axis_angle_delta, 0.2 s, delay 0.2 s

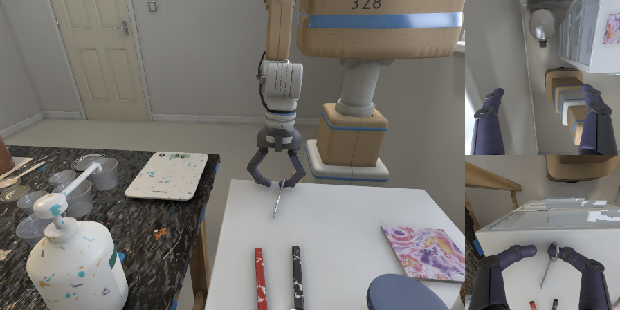R 429 -285 159, 12 -1 -99, 7 100 0, 15, tips 0 -17 130, 0 15 130. L 455 280 416, 0 0 -100, 0 -100 0, 126, tips 0 75 146, 0 -74 147. Camera 914 -324 514, -87 -10 -49, -11 99 -1

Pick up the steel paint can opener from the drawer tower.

right position: 0.0 0.7 -0.3; rotation: -0.03 0.04 -1.00 1.9; gripper: 1.5; thumb: 0.0 0.0 0.0; index: 0.0 0.0 0.1
left position: 0.0 0.0 0.0
